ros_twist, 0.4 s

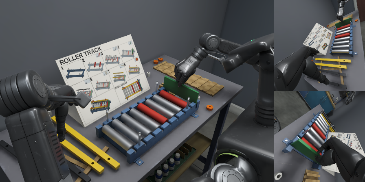R 477 -194 118, 28 1 -96, 4 100 2, 0, tips 15 36 124, 17 55 126, 6 45 63, -10 43 56, -22 41 51. L 447 392 284, 11 -13 -99, -63 76 -17, 96, tips 15 12 123, 21 -106 124, 4 -106 125, -13 -107 122, -28 -104 102. Base. Camera 1 607 693, 57 -60 -56, -72 -70 2

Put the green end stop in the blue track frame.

right_twist: {linear: {x: -0.001, y: 0.002, z: -0.047}, angular: {x: 0.00, y: 0.00, z: 0.00}}
right_gripper: {position: 0.000}
right_thumb: {thumb_x: 0.000, thumb_y: -0.017, thumb_z: 0.005}
right_index: {index_x: -0.003, index_y: 0.019, index_z: 0.008}
right_middle: {middle_x: 0.000, middle_y: 0.000, middle_z: 0.000}
right_ring: {ring_x: 0.000, ring_y: 0.000, ring_z: 0.000}
right_little: {little_x: 0.000, little_y: 0.000, little_z: 0.000}
left_twist: {linear: {x: 0.000, y: 0.000, z: 0.000}, angular: {x: 0.00, y: 0.00, z: 0.00}}
left_gripper: {position: 0.096}
left_thumb: {thumb_x: 0.000, thumb_y: 0.000, thumb_z: 0.000}
left_index: {index_x: 0.000, index_y: 0.000, index_z: 0.000}
left_middle: {middle_x: 0.000, middle_y: 0.000, middle_z: 0.000}
left_ring: {ring_x: 0.000, ring_y: 0.000, ring_z: 0.000}
left_little: {little_x: 0.000, little_y: 0.000, little_z: 0.000}
cmd_vel: {linear: {x: 0.000, y: 0.000}, angular: {z: 0.000}}
